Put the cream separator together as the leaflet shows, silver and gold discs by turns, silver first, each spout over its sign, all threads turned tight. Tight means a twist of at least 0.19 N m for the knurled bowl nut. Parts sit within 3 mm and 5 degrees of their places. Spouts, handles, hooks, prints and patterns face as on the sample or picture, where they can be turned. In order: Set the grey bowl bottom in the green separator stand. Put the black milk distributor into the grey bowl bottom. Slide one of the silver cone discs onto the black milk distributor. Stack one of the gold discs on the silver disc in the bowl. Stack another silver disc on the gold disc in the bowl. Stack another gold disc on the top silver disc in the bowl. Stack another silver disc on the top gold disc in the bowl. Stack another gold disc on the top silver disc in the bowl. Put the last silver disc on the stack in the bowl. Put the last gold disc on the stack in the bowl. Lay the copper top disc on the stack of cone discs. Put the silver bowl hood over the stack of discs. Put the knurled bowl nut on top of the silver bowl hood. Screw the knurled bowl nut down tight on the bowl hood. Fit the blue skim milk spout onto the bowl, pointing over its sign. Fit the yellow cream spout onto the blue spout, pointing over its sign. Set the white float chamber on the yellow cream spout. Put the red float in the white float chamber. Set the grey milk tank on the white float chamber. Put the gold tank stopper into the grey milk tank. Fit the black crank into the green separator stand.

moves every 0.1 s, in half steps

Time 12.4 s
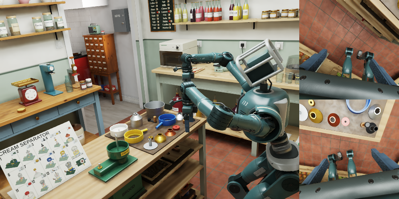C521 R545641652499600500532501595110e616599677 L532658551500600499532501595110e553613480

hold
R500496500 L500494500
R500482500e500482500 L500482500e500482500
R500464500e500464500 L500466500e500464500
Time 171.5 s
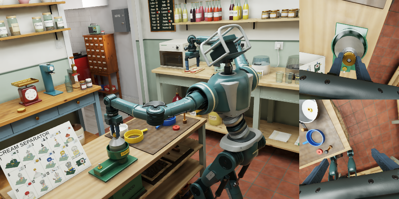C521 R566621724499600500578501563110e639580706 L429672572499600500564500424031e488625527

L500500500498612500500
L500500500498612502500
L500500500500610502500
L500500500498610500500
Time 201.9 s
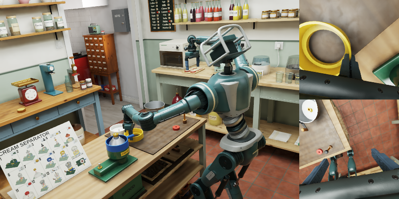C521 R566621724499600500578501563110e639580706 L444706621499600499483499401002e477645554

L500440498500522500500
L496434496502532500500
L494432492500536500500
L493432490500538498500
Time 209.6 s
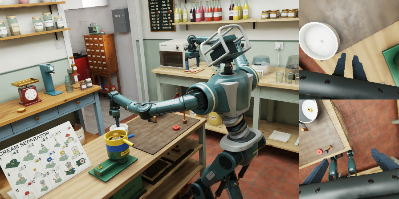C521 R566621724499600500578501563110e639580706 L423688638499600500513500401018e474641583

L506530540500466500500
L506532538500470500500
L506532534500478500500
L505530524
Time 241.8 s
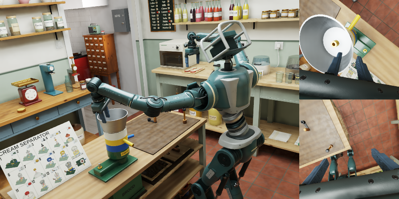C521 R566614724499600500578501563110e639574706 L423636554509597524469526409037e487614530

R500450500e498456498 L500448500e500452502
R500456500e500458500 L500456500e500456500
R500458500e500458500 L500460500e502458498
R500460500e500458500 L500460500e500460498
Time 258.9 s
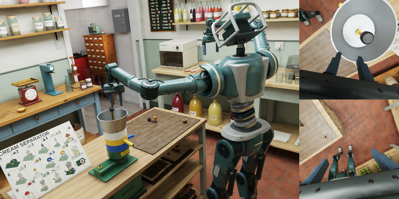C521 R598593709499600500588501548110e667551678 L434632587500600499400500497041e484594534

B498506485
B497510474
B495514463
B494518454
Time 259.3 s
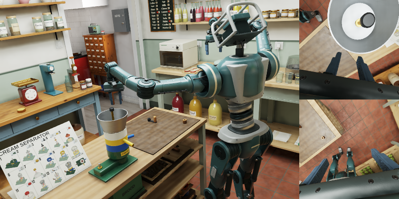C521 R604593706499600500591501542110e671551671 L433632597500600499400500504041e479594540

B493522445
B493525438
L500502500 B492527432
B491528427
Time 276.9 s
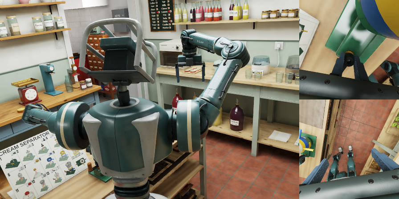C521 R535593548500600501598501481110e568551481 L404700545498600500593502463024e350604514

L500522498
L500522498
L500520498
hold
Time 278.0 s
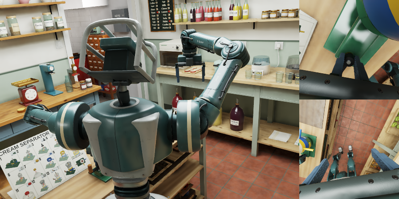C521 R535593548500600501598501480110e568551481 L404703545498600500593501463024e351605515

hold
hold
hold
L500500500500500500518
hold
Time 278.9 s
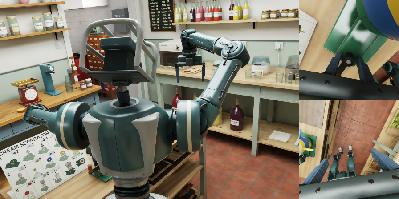C521 R535593548500600501598501481110e568551481 L404703545498600500593501463042e351605515

L498478496
L498464496
L496456496
L492452492
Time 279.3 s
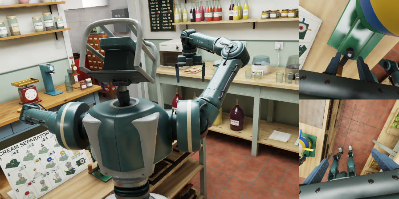C521 R535593548500600501598501481110e568551481 L403694544498600500593501463042e348603512

L487448483
L477438475
L470430466
L468430462
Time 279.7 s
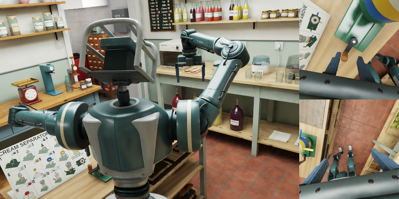C521 R535593548500600501598501481110e568551481 L398680538499600500593501463042e341600502

L472438466
L479456477
L487474487
L494490494
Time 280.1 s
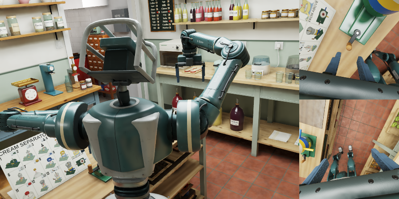C521 R535593548500600501598501480110e568551481 L394672534499600500593501463042e336599491

hold
hold
hold
L500500500
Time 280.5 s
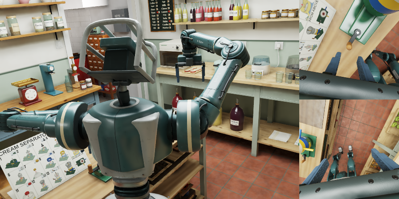C521 R535593548500600501598501481110e568551481 L394672534499600500593501463042e336600491

hold
hold
hold
hold
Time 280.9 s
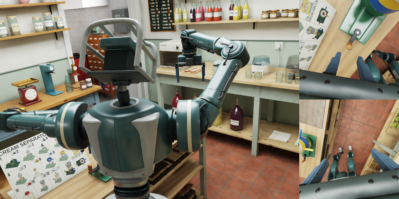C521 R535593548500600501598501481110e568551481 L394672534499600500593501463042e336600491

done
